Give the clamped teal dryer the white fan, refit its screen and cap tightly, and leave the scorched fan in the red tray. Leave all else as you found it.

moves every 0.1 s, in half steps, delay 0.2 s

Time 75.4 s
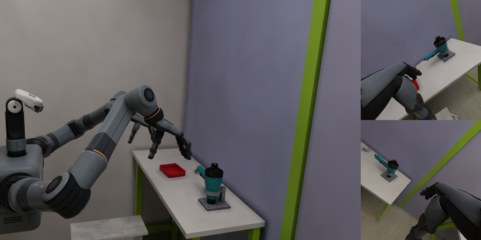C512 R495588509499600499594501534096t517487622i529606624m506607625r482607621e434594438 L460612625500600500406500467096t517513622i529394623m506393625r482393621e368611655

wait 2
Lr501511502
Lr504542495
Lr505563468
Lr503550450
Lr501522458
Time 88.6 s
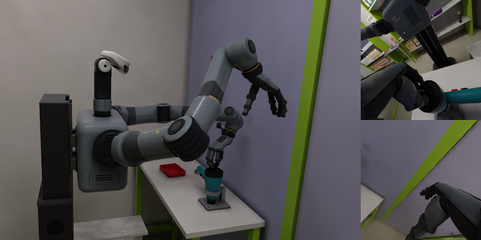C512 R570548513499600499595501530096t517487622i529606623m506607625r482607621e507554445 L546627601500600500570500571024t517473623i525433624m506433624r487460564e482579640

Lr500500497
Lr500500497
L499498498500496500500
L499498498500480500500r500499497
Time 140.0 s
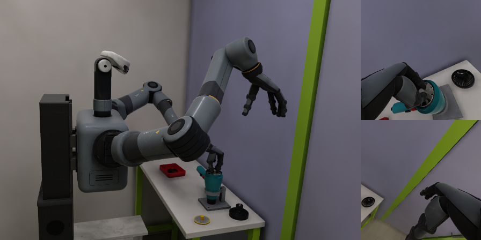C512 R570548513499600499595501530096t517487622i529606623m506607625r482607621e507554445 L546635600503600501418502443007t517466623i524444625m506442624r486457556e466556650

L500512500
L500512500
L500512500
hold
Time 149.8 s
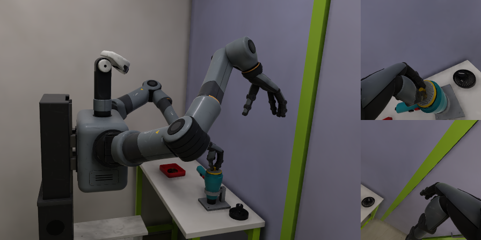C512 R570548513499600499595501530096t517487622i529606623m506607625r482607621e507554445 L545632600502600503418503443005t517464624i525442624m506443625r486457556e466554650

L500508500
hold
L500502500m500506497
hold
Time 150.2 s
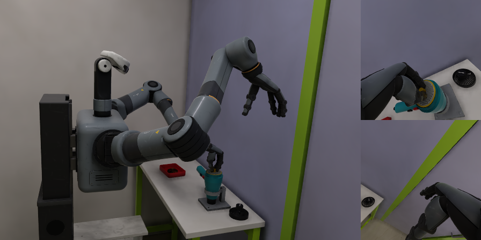C512 R570548513499600499595501530096t517487622i529606623m506607625r482607621e507554445 L545633600502600503418503443005t517464624i525442624m506443625r486457556e467555649

Lt502489497
Lt502488496i500505498
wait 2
L500500500t501494499i500503500m500503499
Lt500501500i500501500m500501500
Lt500501500i500499500m500499500
L500500500t500502500i500498500m500498500
Lt500502500i500498500m500498500
Lt500503500i500497500m500497500
Lt500506500i500495500m500494500r500501504
Lt500505500i500496500r500503506
Lt500504500i500499500m500497500r500503507
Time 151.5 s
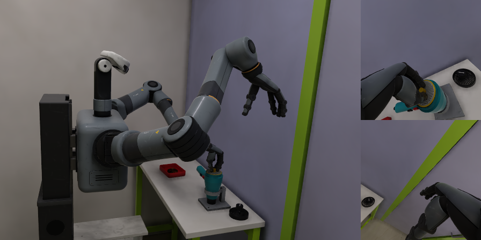C512 R570548513499600499595501530096t517487622i529606623m506607625r482607621e507554445 L545633600502600503418503443011t517467624i525439625m506440625r486457556e467555650

Lr500501505
L500498500r500500504
L500486500t500499500
L501472497t500499500r500500502e494480496
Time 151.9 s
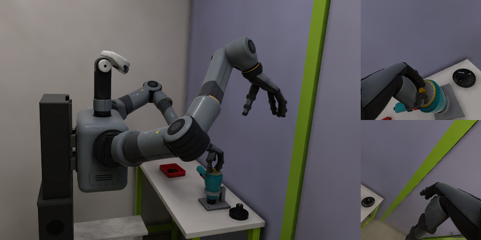C512 R570548513499600499595501530096t517487622i529606623m506607625r482607621e507554445 L545633600502600503418503443020t517472624i525436625m506435625r487460564e467555650

L509462490500498500500i500499500
L524460480500496500500
L547478467498490501500
L566502453498482501500t500503500i500497500m500497500
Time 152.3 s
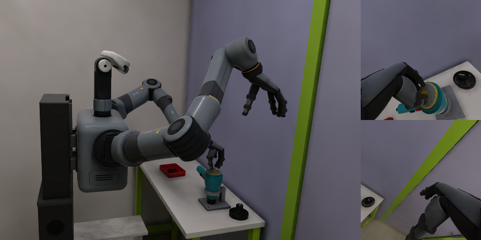C512 R569548513499600499595501530096t517487622i529606623m506607625r482607621e507554445 L546628599502600503418503442019t517471624i525436625m506435625r487460567e466552648

L575526445498478501500t500508500i501492500m500492500
L576542443498478501500t500513500i501487500m500487500e576532415
L569554450497478499500t500514500i501487500m500486500
L557560459497478499500
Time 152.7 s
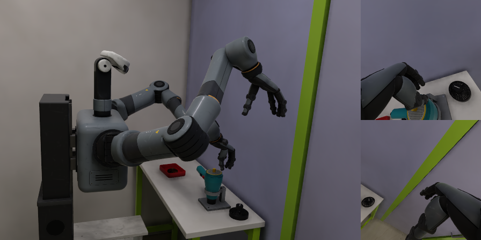C512 R570548513499600499595501530096t517487622i529606623m506607625r482607621e507554445 L559628590501600502426502433026t517474624i525432625m506432625r487460567e479554637

L542564471497480499500
L531566480499484498500
L517560489499488498500
L509552495499492498500e510526477
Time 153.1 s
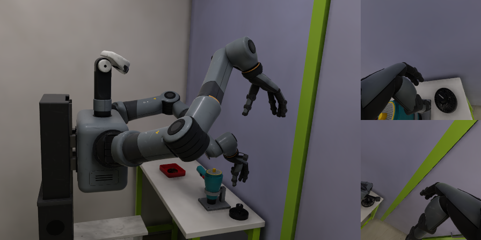C512 R570548513499600499595501530096t517487622i529606623m506607625r482607621e507554445 L571641580500600500437500422052t517487624i527419625m506418625r487460567e491564620

L504540499e506520487
L500530500e502514495
L498518501e500508500
hold
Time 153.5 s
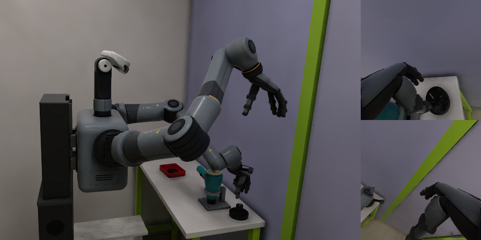C512 R570548513499600499595501530096t517487622i529606623m506607625r482607621e507554445 L574652578500600500443500418053t517488624i527419625m506418625r487460567e494571614

L500500500
hold
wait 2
L500516500t500497500i500501500m500501500
L502532499t500493499i500503500m500503499r500500499
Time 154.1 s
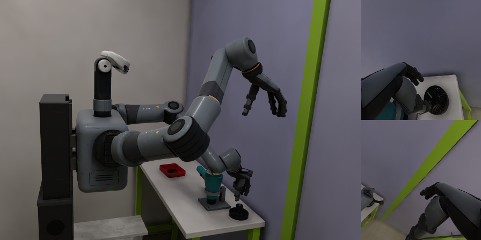C512 R570548513499600499595501530096t517487622i529606623m506607625r482607621e507554445 L574654578500600500442500418053t517488624i527419625m506418625r487460567e494573614

L502542499t500498500i500502500m500502500r500500501
L502542499t500497500m500502500r500500499
L500536500t501493500i500504500m500504500r500500498
L498526501t500496500i500505500m500505500r500499500
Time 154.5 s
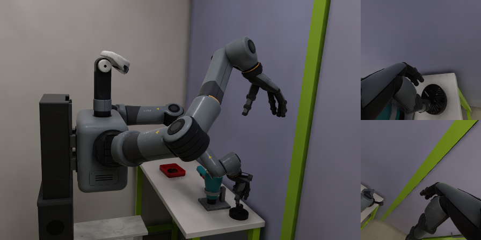C512 R570548513499600499595501530096t517487622i529606623m506607625r482607621e507554445 L574660578500600500442500418046t517484623i526421625m506420624r487460566e495576613

L500512500t500493500i499510500m500509500r500500501
L500504500t500490500i499512500m500512500
Lt500490500i499512500m500512500
Lt500492500i500505500m500505500
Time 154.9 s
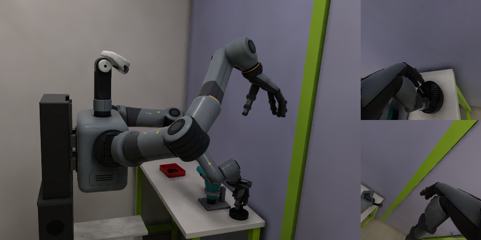C512 R570548513499600499595501530096t517487622i529606623m506607625r482607621e507554445 L574666578500600500442500418035t517479623i526427625m506426625r487459566e495580612

Lt500497499i500501499m500501499
Lt501490497i500503499m500503498r500500497
Lt502485495i499507497m500507496
Lr500500497
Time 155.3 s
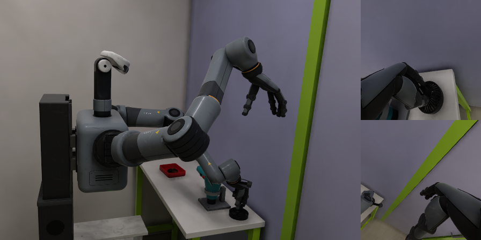C512 R569548513499600499595501530096t517487622i529606623m506607625r482607621e507554445 L574666578500600500442500418025t517475624i525433625m506432625r487460567e495580612

Lt501484496i499509498m500509497r500500497
L500498500r500500497
L500490500r500500497
L500480500
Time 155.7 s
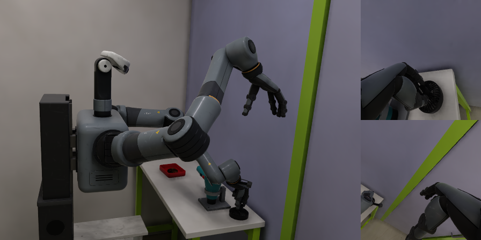C512 R570548513499600499595501530096t517487622i529606623m506607625r482607621e507554445 L574666578500600500442500418023t517473623i525434624m506433624r487460563e495580612

L498468501t502484496r500499497
L498462501e498470505
L500462500
L500470500r500499498
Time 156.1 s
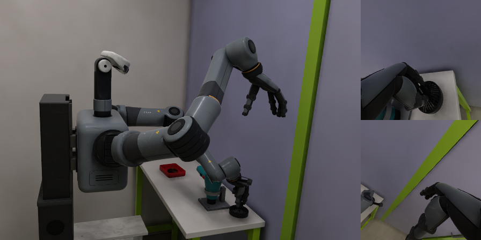C512 R570548513499600499595501530096t517487622i529606623m506607625r482607621e507554445 L574662578500600500442500418023t516473623i525434625m506433624r487459559e495578613

L500482500
L500494500
hold
hold
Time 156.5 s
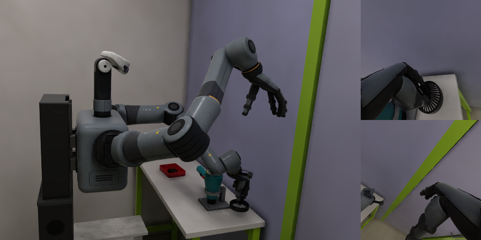C512 R570548513499600499595501530096t517487622i529606623m506607625r482607621e507555445 L574656578500600500442500418023t517473623i525434625m506433624r487458557e494574614

L500486500500498500500
L498468501500494500500
L496452501500486500500
L496442501500480500500
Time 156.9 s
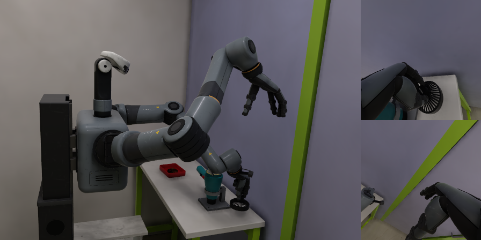C512 R570548513499600499595501530096t517487622i529606623m506607625r482607621e507555445 L574655578500600500443500418023t517473623i525434625m506433624r487458556e494573614

L495434504500472500500
L491430505498466501500e499468486
L486430508499466503500e499466486
L485428510501466502500e498470488
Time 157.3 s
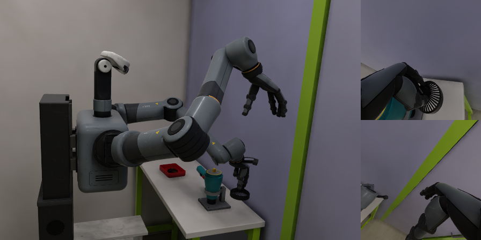C512 R570548513499600499595501530096t517487622i529606623m506607625r482607621e507555445 L573641579501600500459500409023t517473623i525434625m506433624r487458556e494569613

L480430514500464500500e495470493
L475434518500464500500
L471438524501464502500
L464442529501464502500e484452504
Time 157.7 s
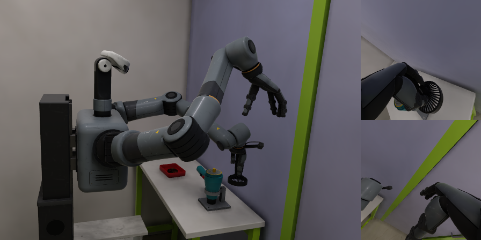C512 R570548513499600499595501530096t517487622i529606623m506607625r482607621e506554445 L570626582501600499484500401023t517473623i525434625m506433624r487458556e493561611

L457452534500464500500e478436504
L452460538500464500500e472436506
L447476540501464502500e469442510
L446490542501466502500e469446510
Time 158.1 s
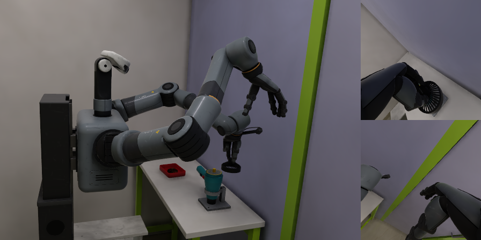C512 R570548513499600499595501530096t517487622i529606623m506607625r482607621e507554445 L561614588501600500511500401023t517473623i525434625m506433624r487458556e490552612

L448508544500468500500e471452507
L453520540500472500500e475460501
L465528526501482502500e485474495
L479534517501490502500e495492498
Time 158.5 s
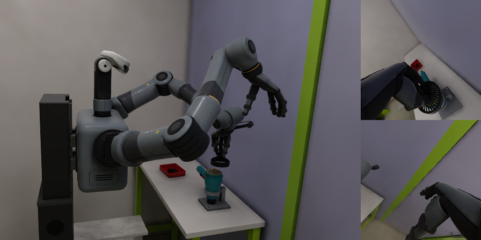C512 R570548513499600499595501530096t517487622i529606623m506607625r482607621e507554445 L551613596501600500533500406023t517473623i525434625m506433624r487458556e483540614

L490534508e503506501
L499526503e504510500
L500514500
hold
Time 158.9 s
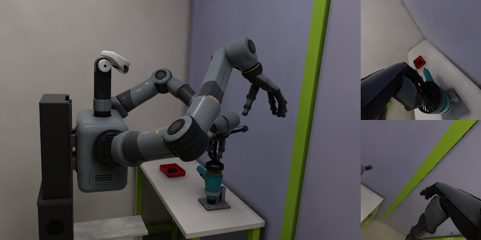C512 R570548513499600499595501530096t517487622i529606623m506607625r482607621e507554445 L546620601500600500542500409023t517473623i525434625m506433624r487458556e482537614

hold
hold
hold
hold
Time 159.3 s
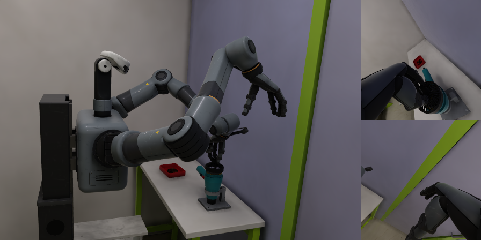C512 R570548513499600499595501530096t517487622i529606623m506607625r482607621e507554445 L546621600500600500542500409023t517473623i525434625m506433624r487458556e482538614

L499506503t503484496m500508498r500499500
L500514504
L500518504
L501518502
L500518500
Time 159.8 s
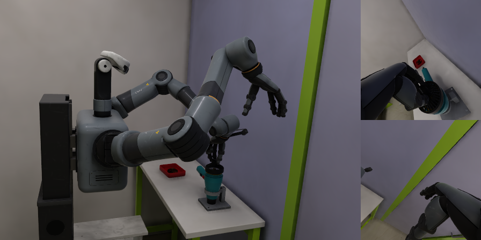C512 R570548513499600499595501530096t517487622i529606623m506607625r482607621e507554445 L546623601500600500542500409023t518474624i525434625m506433625r486457556e482538614

L500516500
hold
L500506500
L501506502498500501500
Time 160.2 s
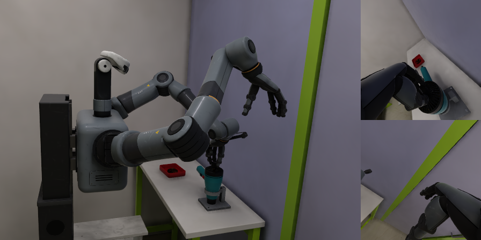C512 R569548513499600499595501530096t517487622i529606623m506607625r482607621e507554445 L546626601500600501542500409023t517474624i525434625m506433625r486457556e483540614

hold
hold
L502506499500520500500t502480494i499510497m500509497
L502506499500542500500t503468488i499516495m500515494r500501501
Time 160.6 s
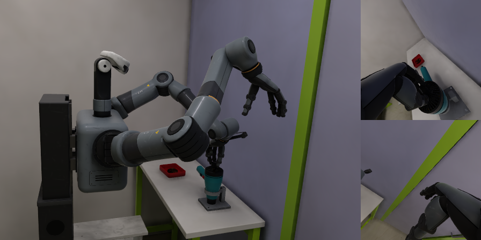C512 R569548513499600499595501530096t517487622i529606623m506607625r482607621e507554445 L546626601500600500542500409023t518474624i525434625m506433625r486457556e483540615

L502506499500570500500t505462483i498520493m500518492e471472526
L502506499500594500500t505461483m500519492
L500504500500606500500r500499499
L501504502500606500500i498520493e445478562
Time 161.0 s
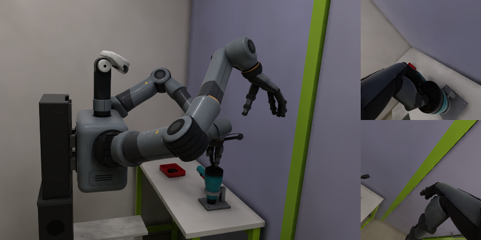C512 R569548513499600499595501530096t517487622i529606623m506607625r482607621e507554445 L546626601500600500504500400022t517473623i525435625m506434625r487458557e480537618

L501504502500606500500
L501504502500608500500e436498574
L501506502500608500500e436526589
L501506502500606500500e437544591
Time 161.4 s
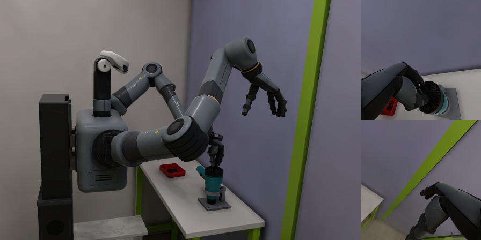C512 R569548513499600500595501530096t517487622i529606623m506607625r482607621e507554445 L546626600500600500432500426022t517473623i525435625m506434625r486457556e469532631

L500506504500606500500e441550581
L500506504502604499500
L500506504502586499500
L500506504500566500500
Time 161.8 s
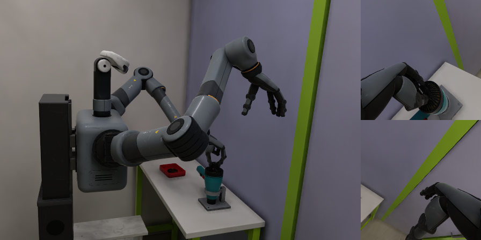C512 R569548513499600499595501530096t517487622i529606623m506607625r482607621e507554445 L545626600500600500400500496022t517473623i525435625m506434625r486457556e456539648

L502506506501558502500
L502506506501556502500e504518509
L501506504500556500500e504556533
L502508506500560500500e506576538
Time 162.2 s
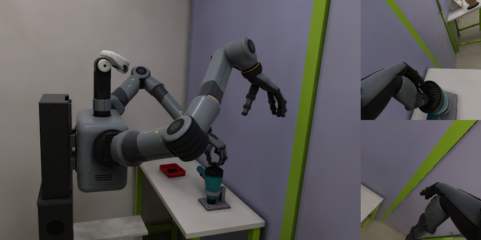C512 R569548513499600499595501530096t517487622i529606623m506607625r482607621e506554445 L545626600500600500411500545022t517473623i525435625m506434625r486457556e452538650

L502508506500562500500e514578531
L502508506501570502500e526586522
L502508506501586502500e543580505
L500508506501600502500t502479494i499510497m500510497
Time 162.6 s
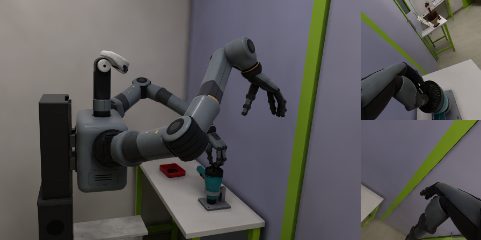C512 R569548513500600499595501530096t517487622i529606623m506607625r482607621e507554445 L545626600500600500439500579022t518473623i525435625m506434625r486457556e454552656

L502508506501604502500t500501500i500501500m500501500
L501508504499606503500i500499500m500500499e581538449
L501508504500606500500i500501500m500500499e581526438
L501506504500596500500i500501500m500501500
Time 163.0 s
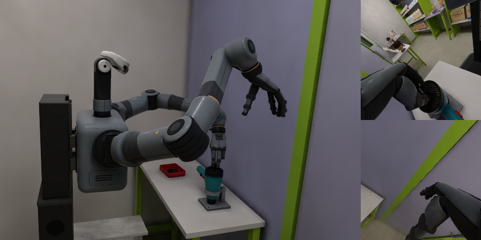C512 R569548513499600499595501530096t517487622i529606623m506607625r482607621e507555445 L545626601500600500506500600024t518474624i525433625m506433625r486457556e466566654

L499504503501572502500t499494499i500505499m500503500r500503510
L499502503501544502500t500497499i500503499m500502499r500502504
L499502503502522499500t501500500i500499500m500500499r500499498
L499502503502508499500t501501500i500498500m500499500
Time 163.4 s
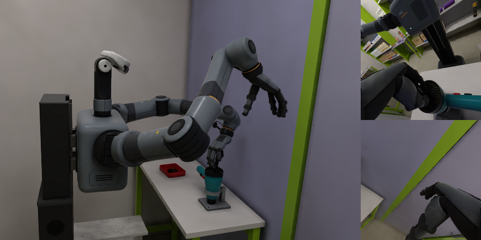C512 R570548513499600499595501530096t517487622i529606623m506607625r482607621e507554445 L545627601500600499563500578025t517475624i525433625m506433625r487459561e479571642

Lt500502500i500498500m500498500
L501500502501490502500t500503500i500497500m500497500
L500500500500472500500t500503500i500497500m500497500
L500500500499444498500t500506500i501492500m500493500r500501503e464488540
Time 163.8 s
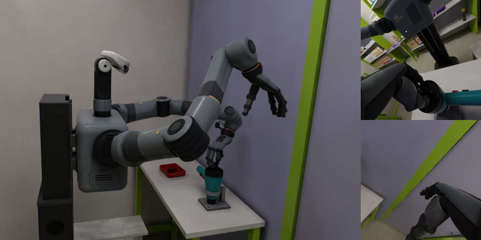C512 R570548513499600499595501530096t517487622i529606623m506607625r482607621e507554445 L545627601500600500567500575029t518476624i525431625m506430624r486457557e481571640

L498498501500416500500t499504500i501494500m500495500r500502506
L498496501500400500500t499503500i500497500r500503507e427472560
L497498499499396498500r500501505
L499498498497398499500r500500504
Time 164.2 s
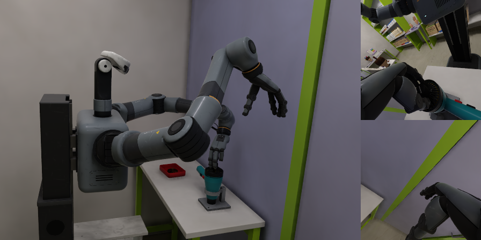C512 R570548513499600499595501530096t517487622i529606623m506607625r482607621e507554445 L545627601500600501524499597041t518481624i526424625m506424624r487459561e474569648

L499500496497402499500e431456531
L499500498499410498500r500500502
L501498497499424498500e460440501
L500498496499432498500e475428484
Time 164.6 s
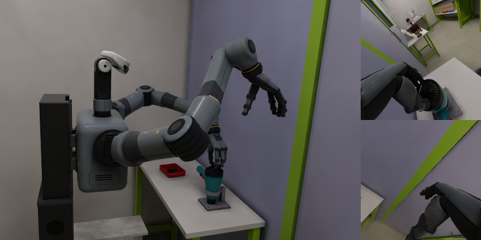C512 R570548514499600499595501530096t517487622i529606623m506607625r482607621e507554445 L545627601499600501452499588041t517482624i526424625m506424624r487460566e458562658

L501498497499436498500e484428476
L499498498499438498500
L499498498499440498500
L499500498499438498500
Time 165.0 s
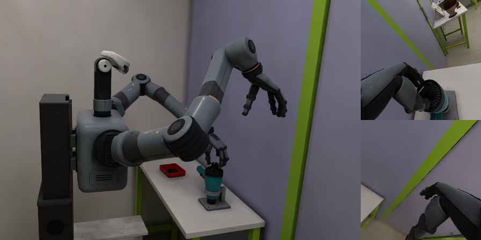C512 R570548513499600499595501530096t517487622i529606623m506607625r482607621e507554445 L545627601499600500415499553041t517482624i526424625m506424624r487460567e452548655

L502500499499430498500
L504498499499414498500e527500487
L504498499499402498500
L503496497499398498500e558486456
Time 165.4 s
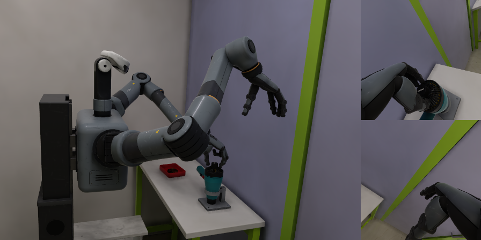C512 R569548514499600499595501530096t517487622i529606623m506607625r482607621e507554445 L545627601499600500400499506041t517482624i526424625m506424624r487460567e452546654

L504498499499396498500
L502498499500394500500e573486433
L500500500498394501500
L501498497498394501500e566500427
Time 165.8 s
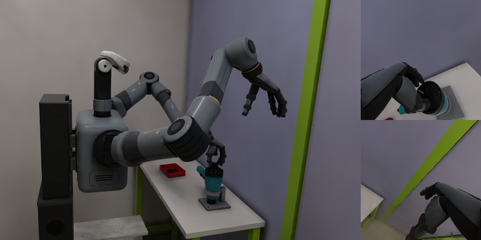C512 R570548513499600499595501530096t517487622i529606623m506607625r482607621e507554445 L546627601501600500424500435041t517482624i526424625m506424624r487460567e463544646

L499500498499394503500
L499500498501394502500
L497502499499404503500t500497500i500503499m500503500e545520444
L497500499499426503500t500493499i500505499e530506450
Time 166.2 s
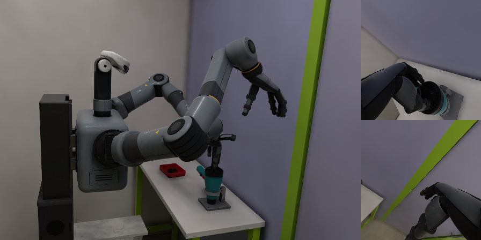C512 R570548513499600499595501530096t517487622i529606623m506607625r482607621e507554445 L546627601501600499483500402041t517482624i526424625m506424624r487460567e477544632

L497498499499450503500t500499500i500502500m500501500e516494459
L499498498500476500500t500496500i499505500m500505500e508488471
L499500498500492500500t500492500i499510500m500510500
Lt500489500i499511500m500512500
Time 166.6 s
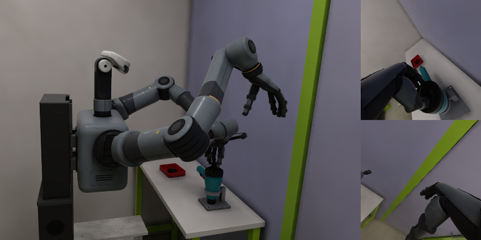C512 R570548513499600499595501530096t517487622i529606623m506607625r482607621e507554445 L546627601500600500539500408034t517478623i526428624m506426624r487460567e484546621

Lt500495499i500502499m500502499
L500500500t502481494i499508497m500506496r500500498
Lt504467486i499514494m500512493r500500497
L500500500500508500500t504465485i499517494m500515493r500500497
